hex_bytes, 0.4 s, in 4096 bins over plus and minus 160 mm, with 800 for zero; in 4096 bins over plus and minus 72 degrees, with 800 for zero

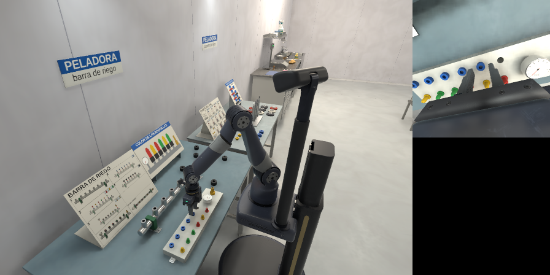R -75 863 836, 0 100 0, 43 1 90, 35. Base. Camera 925, 0 47 88, 100 1 0

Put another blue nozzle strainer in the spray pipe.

8117F88C5800800800AE6800800800
